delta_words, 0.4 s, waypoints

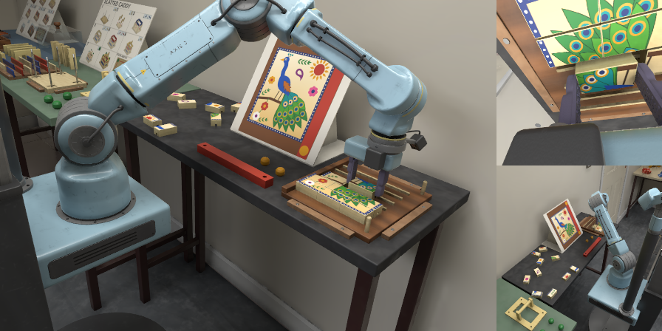R 272 395 713, 0 100 0, -68 0 74, 55. Base. Camera 443, 2 45 90, 100 -4 0

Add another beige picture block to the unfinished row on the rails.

R left 3 down 11 away 2 close 10
